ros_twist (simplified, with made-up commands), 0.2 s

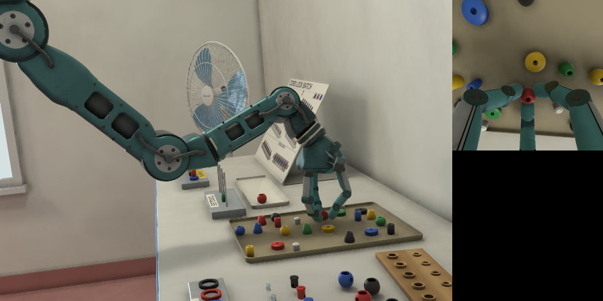R 628 -10 810, 0 0 -100, -86 51 0, 16, tips 0 -16 152, 15 9 152, -14 8 152. Base. Camera 182 -1030 1163, 23 96 -18, 96 -25 -9

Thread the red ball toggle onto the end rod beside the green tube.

twist: {linear: {x: -0.051, y: 0.062, z: 0.129}, angular: {x: 0.00, y: 0.00, z: 0.11}}
gripper: {position: 0.001}
thumb: {thumb_x: 0.000, thumb_y: 0.000, thumb_z: 0.000}
index: {index_x: 0.000, index_y: 0.000, index_z: 0.000}
middle: {middle_x: 0.000, middle_y: 0.000, middle_z: 0.000}
cmd_vel: {linear: {x: 0.000, y: 0.000}, angular: {z: 0.00}}
